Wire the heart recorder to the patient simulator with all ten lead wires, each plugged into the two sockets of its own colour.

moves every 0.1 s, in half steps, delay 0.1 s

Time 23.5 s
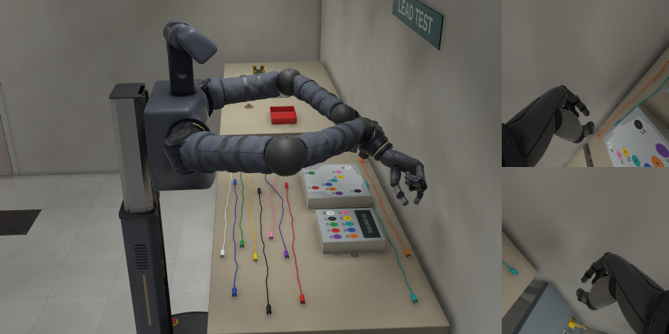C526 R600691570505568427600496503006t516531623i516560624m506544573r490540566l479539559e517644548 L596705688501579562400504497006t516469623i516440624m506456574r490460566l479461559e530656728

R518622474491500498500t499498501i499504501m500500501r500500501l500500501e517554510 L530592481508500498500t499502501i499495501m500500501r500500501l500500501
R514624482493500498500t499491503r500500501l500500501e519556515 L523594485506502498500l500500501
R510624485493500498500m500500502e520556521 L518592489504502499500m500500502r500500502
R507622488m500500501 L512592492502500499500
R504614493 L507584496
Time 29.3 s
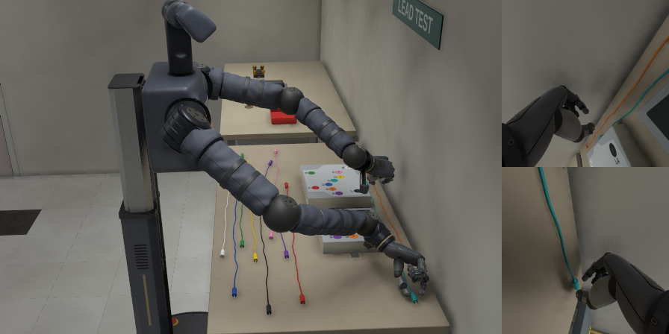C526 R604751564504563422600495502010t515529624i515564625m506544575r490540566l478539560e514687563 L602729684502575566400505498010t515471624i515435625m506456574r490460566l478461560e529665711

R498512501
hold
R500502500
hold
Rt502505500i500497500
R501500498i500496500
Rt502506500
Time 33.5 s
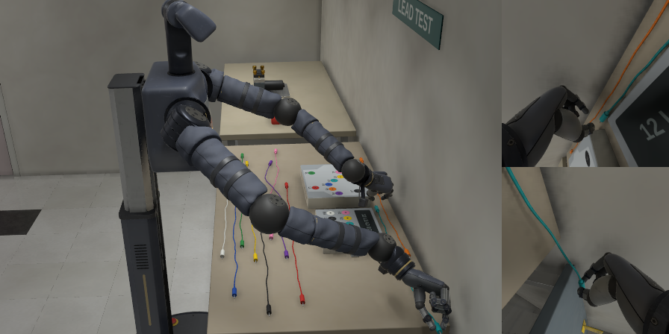C526 R605740519504563422600495502002t514535624i516559625m506544566r490542559l478541554e507677544 L603743683503580561400505497010t515471624i515435625m506456574r490460566l478461560e526673708

L498518499500502500500
L498534499e489530489
L499538498e484538486
L500532500e484532486
L500526500e486526485
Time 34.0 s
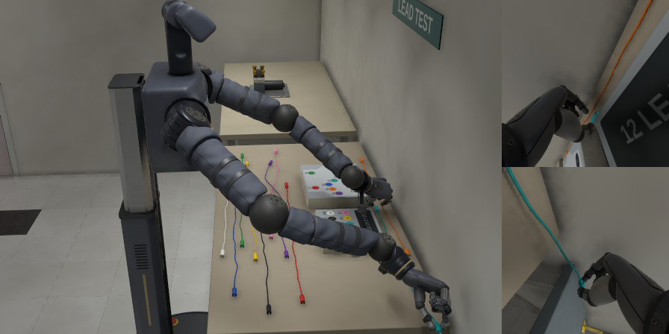C526 R605740519504563422600495502002t514535624i516559625m506544566r490542559l478541554e507677544 L602750682503580561400505498010t515471624i515435625m506456574r490460566l478461560e524678706

L500522500
L498514501
Lt501500500
hold
Lt503501500
L501500502
L501492502t504501500
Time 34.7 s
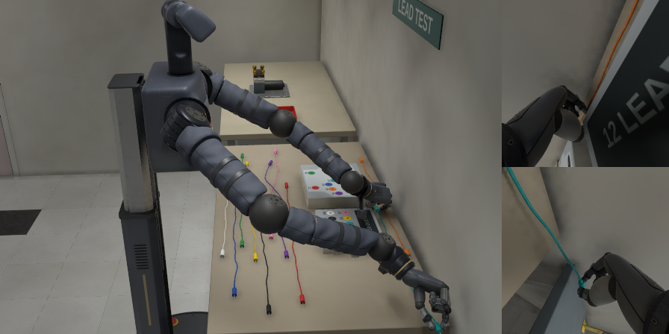C526 R605740519505563422600495502002t514535624i516559625m506544566r490542559l478541554e507677544 L602753682503579561400505498009t513470624i515435625m506456574r490460566l478461560e522682703

L501482502
Rt500504499i500495499m500500501r500500501 L501482502t501501500
L499484498t499500500
L498470484
L500454477
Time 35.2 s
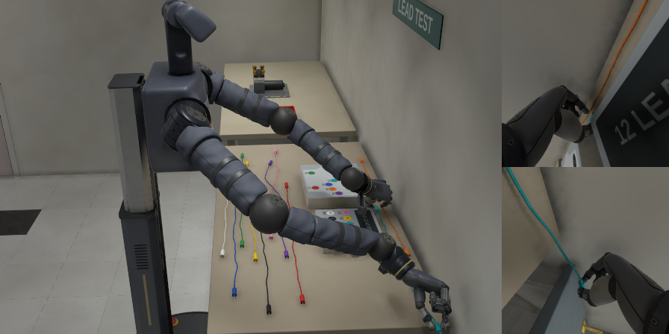C526 R605740519504563422600495502002t514535624i516559625m506544567r490542560l478541554e507677544 L602749682503580561400505498011t516471624i515435625m506456574r490460566l478461560e524680705

L501464496
R500500500 L499486519
L500498521
L500500508
hold
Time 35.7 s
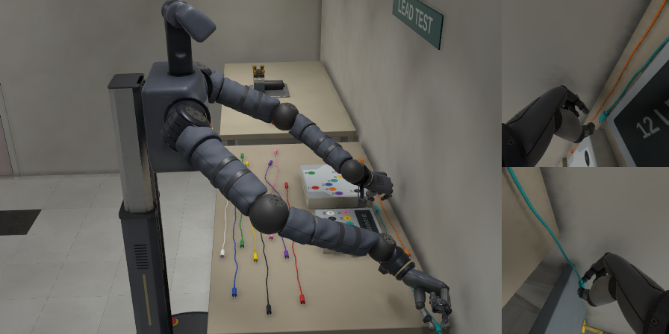C526 R605740519504563422600495502002t514535624i516559626m506544567r490542560l478541554e507677544 L602744682503580560400505498010t515471624i515435625m506456574r490460566l478461560e525678709

hold
hold
hold
L501518502
L500534500
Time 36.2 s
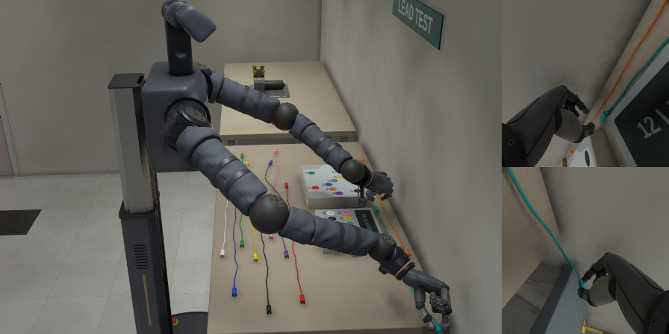C526 R605740519504563422600495502002t514535624i516559626m506544567r490542560l478541554e507677544 L602744682503580561400505498010t515471624i515435625m506456574r490460566l478461560e525678709

L499538498500502500500
L499532498
L501526502
L500522500
L498514501
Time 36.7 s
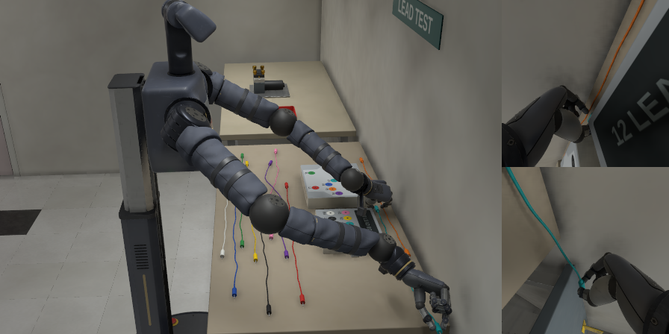C526 R606740519504563422600495502002t514535624i516559626m506544567r490542560l478541554e507677544 L603752682504579561400505499010t515471624i515435625m506456574r490460566l478461560e522682704

hold
hold
Lt502501501
L501502502
L501492502t503501501
L501482502
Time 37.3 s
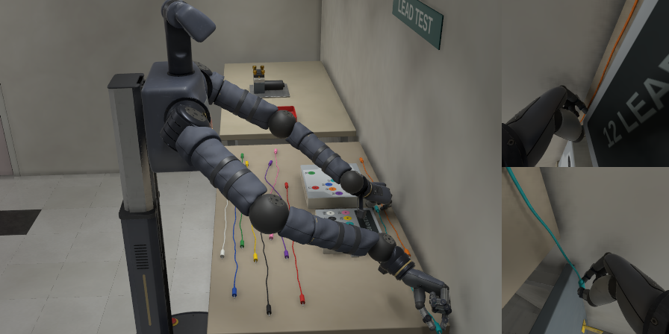C526 R605740519504563422600495502002t514535624i516559626m506544567r490542560l478541554e507677544 L602753682504580561400505499010t515471624i515435625m506456574r490460566l478461560e522682704

L501482502
L499484498t499500500
L498470486
L498454478
L499464496
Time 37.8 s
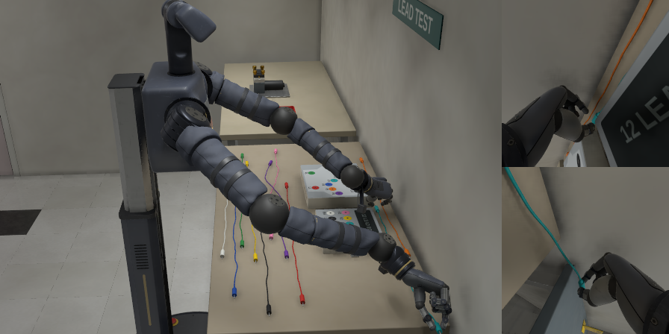C526 R606740519504563422600495502002t514535624i516559626m506544567r490542560l478541554e507677544 L602747680504580560400505499010t515471625i515435625m506456574r490460566l478461560e523680706

L501486518e506486523
L502500520
L500500508
hold
hold
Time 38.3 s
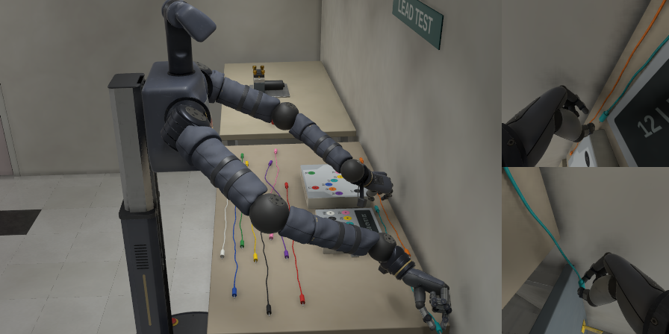C526 R606740519504563422600495502002t514535624i516559626m506544567r490542560l478541554e507677544 L602744682504580560400505499010t515471625i515435625m506456574r490460566l478461560e525677709

hold
hold
L501518502
L500534500
L499538498
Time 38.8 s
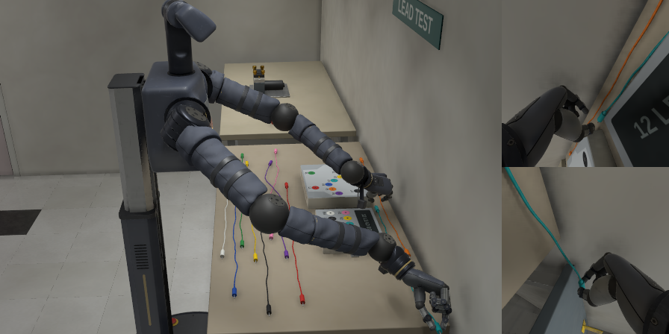C526 R605740519504563422600495502002t514535624i516559626m506544567r490542560l478541554e507677544 L602746683504580560400505499010t515471625i515435625m506456574r490460566l478461560e524678709

L499532498
L500526500
L501520502
L498512501
hold
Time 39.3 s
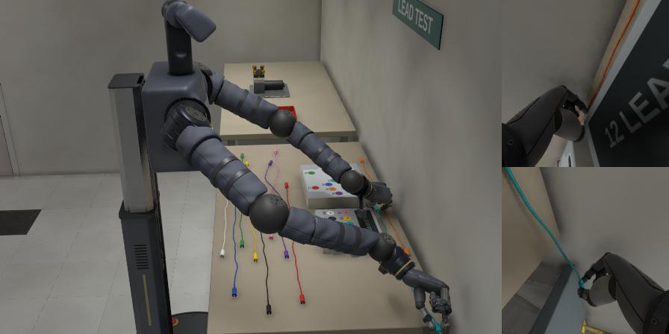C526 R605740519505563422600495502002t514535624i516559626m506544567r490542560l478541554e507677544 L602753682504579561400505499010t514471625i515435625m506456574r490460566l478461560e522682703

hold
Lt503501500
Lt503496500i500503500
Lt502495500i500504500
hold
Lt502494500i500504500
Li500504500
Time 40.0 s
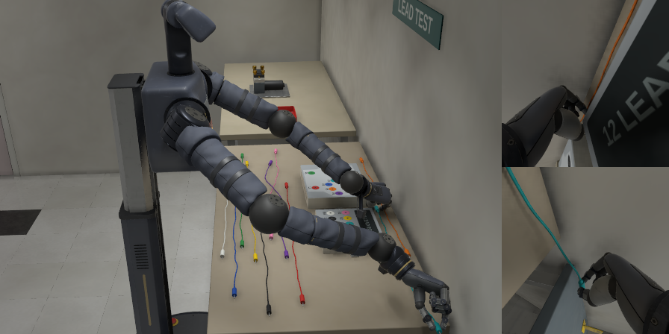C526 R605740519505563422600495502002t514535624i516559626m506544567r490542560l478541554e507677544 L602753682504579561400505499005t513468624i516439625m506456574r490460566l478461560e522682703

Lt502498500i500502500
Lt503495499i501504499
Lt503491497i501508497m500500497r500500497l501500498
Lt503488496i501510496
Lm500500497r500500497l501499497
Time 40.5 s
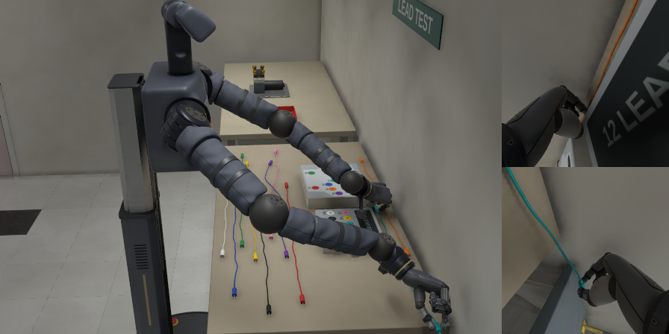C526 R605740519505563422600495502002t514535624i516559626m506544567r490542560l478541554e507677544 L602753682504579561400505499001t513465624i516441625m506456573r490460565l479461559e522682703

Lt503489497i502510497m500500497r500500497l501500497
Lm500500497r500500497
R501498502 L500498500m500500497r500500497l500500498
R499484511 L498478501m500500497r500500497l500500498
R496468524502500499500 L497454503496498501500t502491497i501509497m500500497l500500498
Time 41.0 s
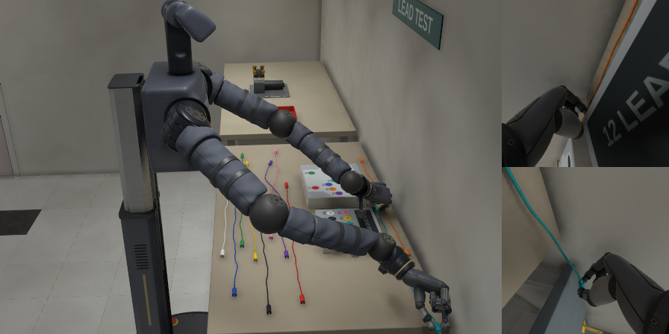C526 R605740519505563422600495502002t514535624i516559626m506544567r490542560l478541554e507677544 L602753682504579561400505499000t514464624i516441625m506456569r490460561l479461555e522682703

R489454551516500500500 L491432513481498499500t501495498i500505498m500500497r500499498l500499498
R483448580535502499500 L484420523464496498500t501496499i500504499e510464618
R477448602548504499500t500504499i501495498 L479418535453496495500t501495499r499498500e496466636
R474452615555504497500t500506498i501494497m500500499r500500499e485476477 L476426542446496494500t502493498i501506498e478476637
R473460620558504498500t500507498i501493497m500500498r500501498l500500499e487482483 L475438544443494495500t502492498i501507498r499499500l500499500e460488632
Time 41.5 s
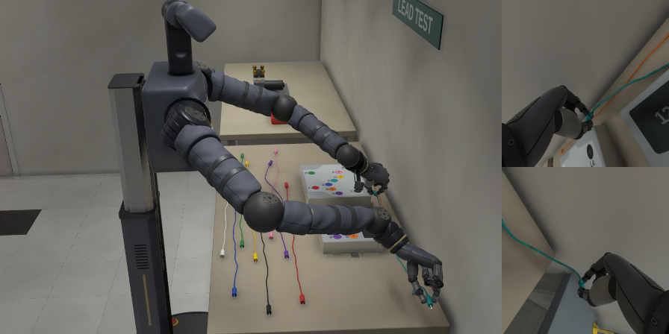C526 R602730536505578438600494499002t514535624i516558625m506544567r490542560l478541554e503672538 L599737685504591541400507496001t514465624i516441625m507456565r490459558l479460553e524675727

R473466620558504498500t500508497i501492497m500500497l500500498e490490488 L475444544443494495500t501491497i501509497m500499499r500499499l500499499e448494620
R473474620556504499500t501509497r500501498e492498494 L474454547445496495500t501490497i501509497r500499498e441498610
R472476622556504499500t502510497i502491497m500501498r500501498l500501498 L474460547445496495500t502489497i502510497m500499498
R472478622554504499500m500501498 L474464547446496494500
R472482622551504498500 L472470547449496496500l500500499
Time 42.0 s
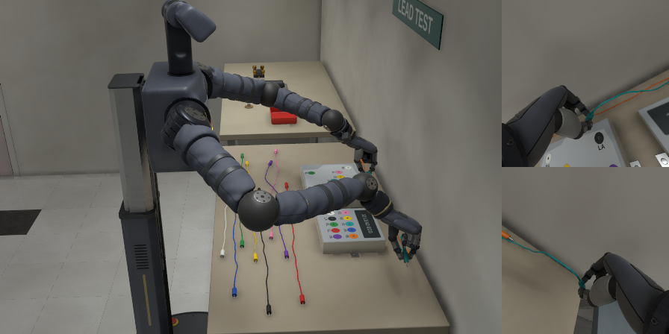C526 R595722570506599484599493492001t513535624i516558625m507544564r490543557l478541552e500670535 L593723696509599491401507488001t513464624i516441625m507455564r490457557l478459552e511673758

R472484622551504498500t501508498i501492498r500500499 L474474547449496496500t502490497i501511496r500499499
R472486622549504499500t501505499i500495499e504522513 L474478547451496497500
R472486622548504499500t501503499i500497499m500499502r500499501l501499501e507524517 L473484545453496496500
R472488624545502498500t501504499m500499503r500499502l501499502 L473488545455496496500t502491497i502509497
R472492624541502499500i500496499 L473492543459498495500t501494498i501506498
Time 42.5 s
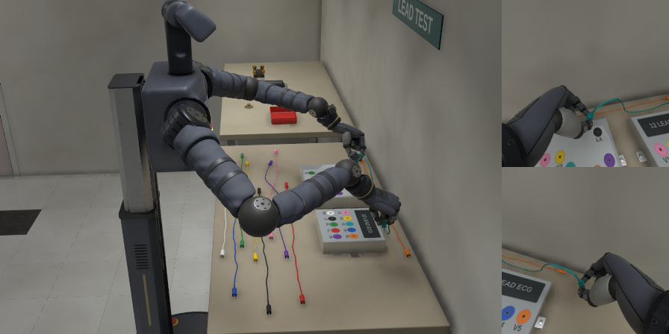C526 R588717605508595530599496486002t513535624i516558625m507545563r490543556l478542551e501675538 L586716706513585449402504481001t514464624i516442625m507455563r490457556l478459551e491673776

R474492622539502497500m500500502r500500502 L474494542462498496500t501496499i501504499m500501502r500501501l501500501
R475492617533502499500 L475500538466498497500m500501503r500501502l501501502
R476494606527502499500e513542548 L479504535472498497500r500501503e467478522
R481496586518502499500e514532544 L483504528483498499500m500500502l500501502
R487498564e515522537 L489504520
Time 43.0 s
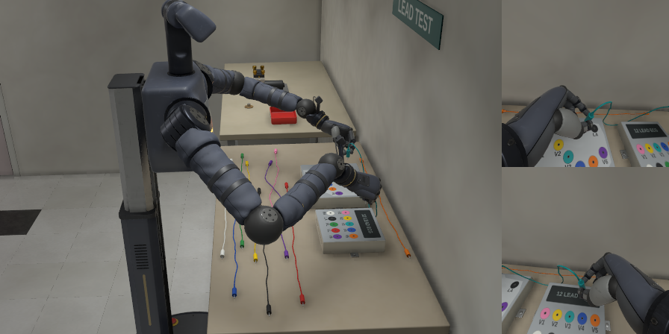C526 R581714640511579560599500483002t513535624i516559625m507544566r490542559l478541553e504689552 L579714717518562423402500478001t513465624i516441625m507456565r490458558l479460553e477668785

R493498535504500499500 L491504507498500501500
R497498511
R499500498500500500500
hold
L500500500
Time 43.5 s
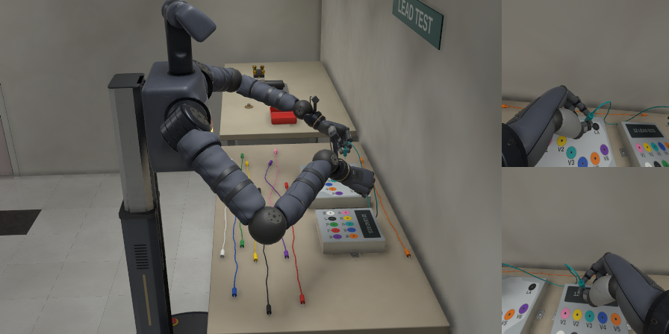C526 R580714647511578562598500483002t513535624i516559625m507544566r490542559l478541553e506691555 L578714719518560422403500478001t513465624i516441625m507456566r490458559l478460553e476668786

hold
hold
hold
R484502494502514499500 L485500506498498499500
R470504488504530499500 L470504512494496500500
R463516487505542496500i501495498m500500501l500500501 L463516517492494500500
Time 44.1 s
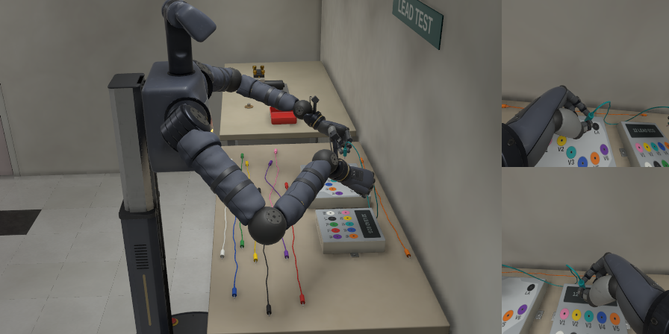C526 R579714646513578562598500479002t513535624i516559625m507544566r490542559l478541553e505692554 L577714719518560422403500477001t513465624i516441625m507456566r490458559l478460553e475667786

R466532489505548496500t501506499i501494498m499500500 L467532515489494499500
R475560491505542496500t501507498i501493497m500500499r500500499l500500499e461554530 L475558509492496500500
R484580494503530497500t501509497i501492497m500500498r500500498e463544523 L487578506496496499500
R493576496t501508498i501493498m500500497l500501498 L494574502
R496560499500504500500t501504499i500497499m500500498 L496560501
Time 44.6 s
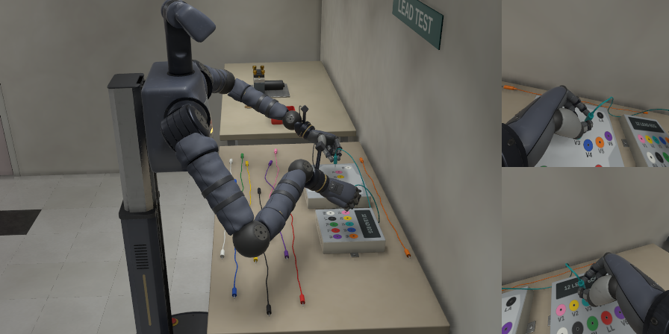C526 R572725643537574556584499446001t513535624i516558625m506544566r490542558l478541553e495705560 L570726723522554419404499473001t513465624i516441625m507456566r490458559l478460553e468672787

R498540501m500500501l501500500 L498538501500500500500
R498526501r500500501l501499501 L498526501
R499516498i501496499m500500502l501499502 L501516502
R500512500 L500514500
R500510500 L500510500
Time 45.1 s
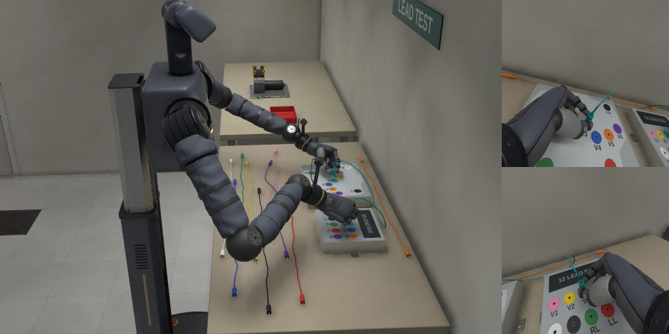C526 R572736643538574555583499444002t514535624i516559625m507544566r490542558l479541553e491708561 L569736723522554419404498472001t513465624i516441625m507456566r490458559l478460553e465684782

R500510500 L499510498
hold
Rt500505499i500495499m500500501r500500501 L500502500
Rt500506498i500494498
Rt500507498i501493498m500500499r500500499l500500499
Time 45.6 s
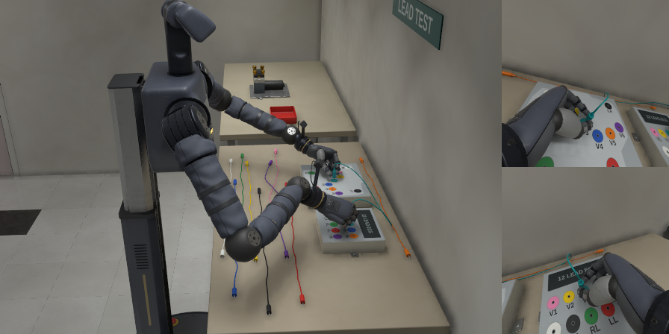C526 R572737643538574555583499444001t514535624i516558625m507544566r490542559l479541554e490708562 L569738723523554419404499472001t514465624i516441625m507456566r490458559l478460553e465685781

Rt500508497i501492497m500500498l500501498
R500500500t501510497i502491497m500500497r500501497
R500492500i501490497
R500488500t500509498i501492498m500501498l500500499
Rt500505499i500496499
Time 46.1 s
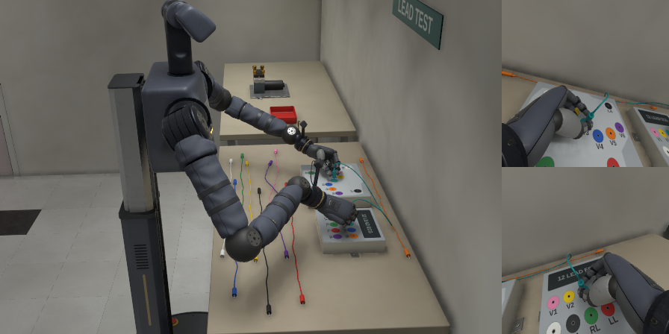C526 R572737643538574555583499444001t514535624i516558625m507544564r490543557l478542552e491708562 L569738723522554419404499472001t514465624i516441625m507456566r490458559l478460553e465686781

R500496500t500504499m500500501r499500501l500500501
Rt501504499m500499503r500499502l501499502
hold
R500500500504500501500
R499500498512500505500
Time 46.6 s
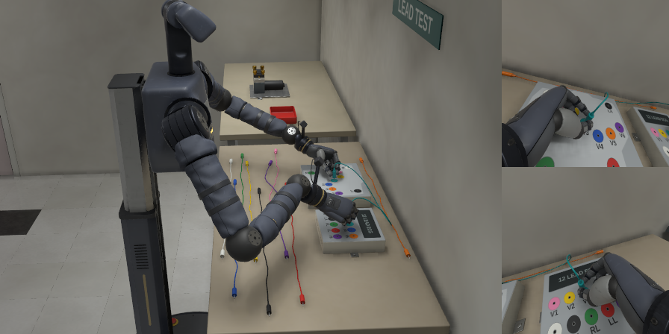C526 R572736643538574555583499444001t514535624i516558625m507544565r490542558l479541553e491708562 L569738723522554419404499472001t514465624i516441625m507456566r490458559l478460553e465685781

R499504496512500505500
R499506498507500502500
R499508498502500501500
R500510500e501496498
R500510500
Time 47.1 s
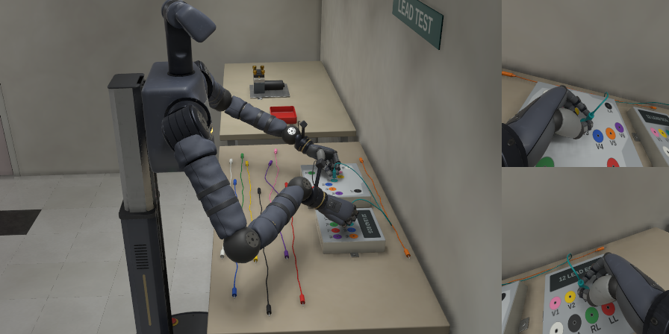C526 R572737643536571560583505444001t514535624i516558625m507544566r490542559l479540553e489708560 L569738723522554419404499472001t514465624i516441625m507456566r490458559l478460553e465685781

hold
hold
hold
R500504500t500506498i501495498m500500501r500500501l500500501 L500504500t500494499i501507498m500500501
R499506498t500507498i501494498m499500500r499500500l500501500 L498506501t500493498i501508497m500500499r500500499l501499500
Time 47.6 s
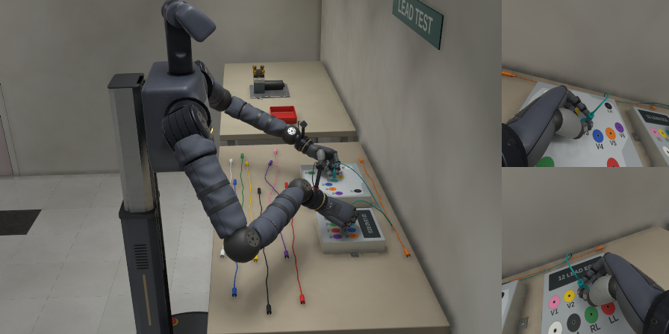C526 R572738643536571560583505444001t514535624i516558625m507544566r490542559l479540553e489708560 L569738723522554419404499472001t514465624i516441625m507456566r490458559l478460553e465686781

R498508499t500508498i501493498m500500499r499500499l500501499 L498508501t500492498i501509497l501499499
R499508498t500509497i501491497m500501498r500501498l500501498 L501508502t500490497i501510497m500500497r500499498
R500510500t501511497i502489497m500501498r500501498 L501510502t500487496i501510496m500499498r500499498l500499498
R500512500t501513496i502488496m500501498r500501498 L501512502t501486495i502512495m500499498
Rt501514496i503486495l500500499 Lt501484494i502513495r500500498
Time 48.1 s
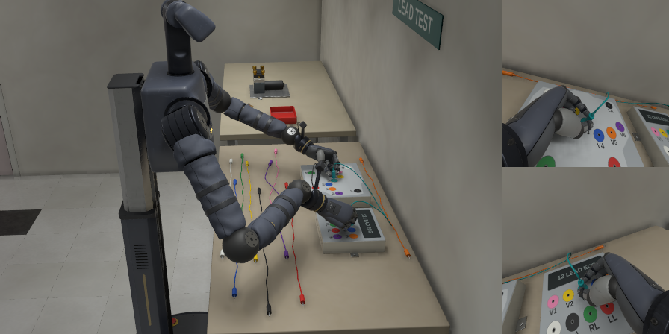C526 R571739642536571561583505444001t514535624i516558625m507545565r490543557l478541552e489708560 L569739723523554419404499472001t514465625i516443625m507455564r490457557l479459552e464687780

Rt500516495i502485494 Lt501483493i502515494
Rt500517494i502484493m500500499 Lt500483494
hold
Rt501517494i503485494
hold
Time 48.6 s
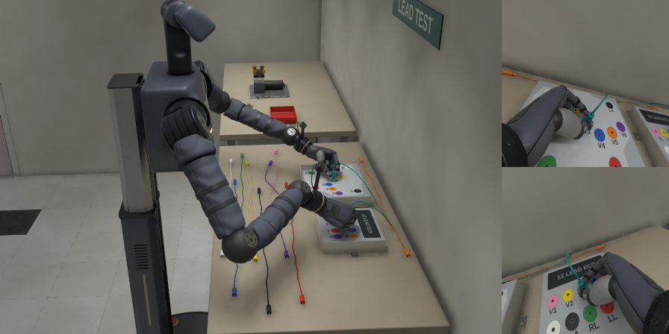C526 R571739642536571561583505445001t514535624i516557625m507545563r490543556l478541551e488708560 L569739723523554419404499472000t514464624i516443625m507455563r490457556l478458551e464688780

R502510501 L501510498
R502512501 L501512498
hold
R502512501 L499514498
hold
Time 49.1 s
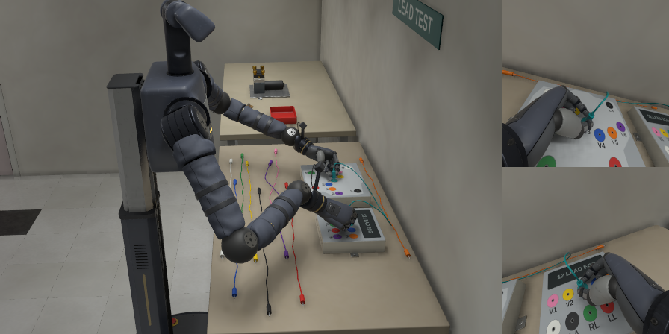C526 R571739642536571561583505445000t514536624i518557625m507545563r490543556l478541551e488708560 L569739723523554419404499472000t514464624i516443625m507455563r490457556l478458551e464688780

hold
R502504499 L501502498
R502498499 L501498498
R502494501 L501494498
R502492501 L501490498t500487496i502513496m500500499
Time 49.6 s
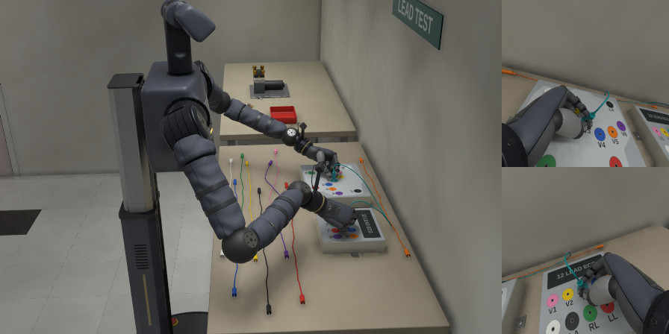C526 R571740642536571560583505445000t514536624i518557625m507545563r490543556l478541551e489708560 L569740723523554419404499472000t513463624i516443624m507455563r490457556l478458551e464687780

R502492501t502512496i500490496 Lt500493498i501508498
Rt503513496i500488496 Lt501494498i501507497
Rt504515495i501486495 Lt503498499i501503498m500500501
Rt505516495i503484494 Lt504497500i501504499m500501503r500500502l500501501
Rt505516494 Lt503497500r500501503l500501502
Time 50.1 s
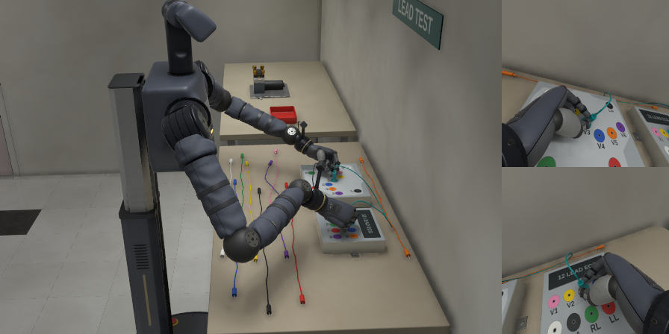C526 R572739643536571560583505444001t512536624i516558625m507545563r490543556l478541551e489708560 L569739723522554419404498472000t511460623i517446623m507455562r490457556l478458551e465686781

Rt504517494i502483493 L500498494504500499500t501498500i500502500m500500501r500500501l500500501
Rt504517494i501483493 L499496490510500497500t500500499i500500499m500500498r500500498l500499499
L500494484513502494500t500502499i500498499r500500498e541436522
L497494482511502495500t500503500i500498499m500500498e552424521
L497496488512500497500m500499499e547432514
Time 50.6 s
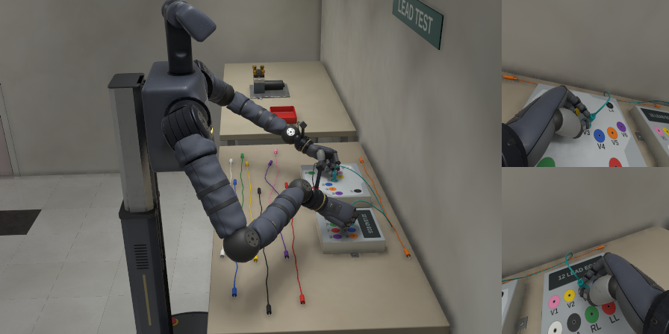C526 R572739643536571560583505444000t513536624i516558625m507545563r490543556l478541551e489708560 L569738722524558422404502472000t509460622i516444624m507455563r490458556l478458551e469679784

L497496490512500497500e539450506
L498498494t503501501r500499500e523470502
L497500497504500499500t503500500e511486501
Li500503499
Lt503499499i500504499
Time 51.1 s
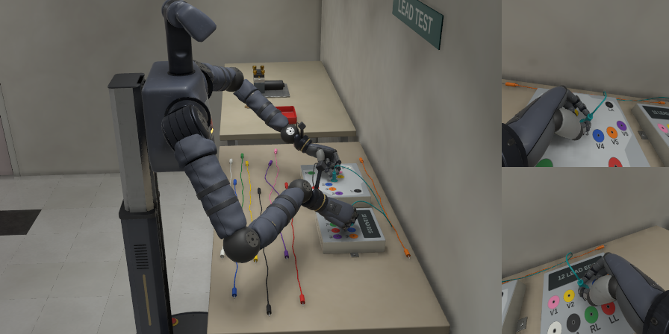C526 R572739643536571560583505444000t513536624i516558625m507545563r490543556l478541551e489708560 L569738721525563427404507472001t510464623i516441624m507455562r490457556l478458551e477667786

Lt506502501i499496501m500502506r500502504l501502504
Lt505497500i500499500m499502511r500503509l501503508
L499500498t504493499i501504499m499501508r500502506l501502505
Lm500499500r499500500l500499500
Lt500498500i500503500m500500497l501499498
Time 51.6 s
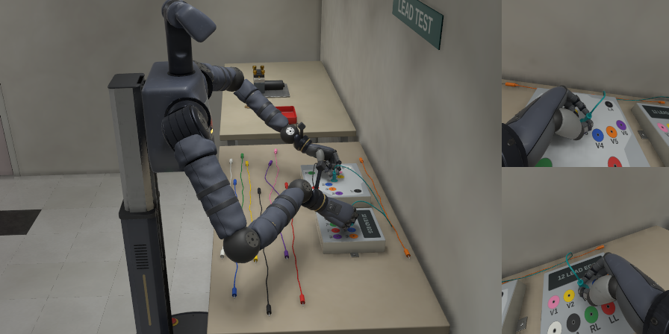C526 R572739643536571560583505444000t513536624i516558625m507545563r490543556l478541551e489708560 L569738721525564427404507473001t515464623i516439624m506457571r490460563l479461557e477667786

Li500502500m500500497l500499498
Lm500500498r500499498l500500499
Lt500496499i500503499
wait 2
L500500500496500501500
L500500500492500502500
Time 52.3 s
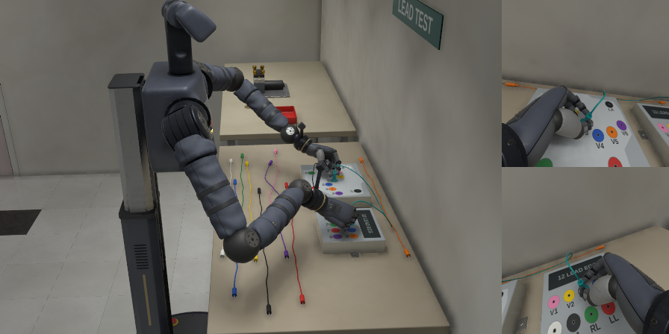C526 R572739643536571560583505444000t513536624i516558625m507545563r490543556l478541551e489708560 L569738721525563427404507472001t515464624i516439625m507456567r490458559l478460554e477667786

L501500496490502501500
L500500500490502501500e455562488
L498500509494498502500e460552490
Rt505515495i503485494 Lt502496499i501504499
Rt505516494i503483493
